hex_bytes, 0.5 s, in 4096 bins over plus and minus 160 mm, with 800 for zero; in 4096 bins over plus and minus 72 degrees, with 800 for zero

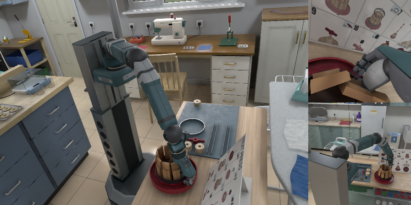R 20 846 700, -22 94 25, 53 33 -78, 15, tips 14 31 123, 24 61 125, 6 62 125. Base. Camera 1699, -7 53 85, 99 14 0

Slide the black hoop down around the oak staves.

7E47685A0800800800D2780981C807800800800800800800801800801
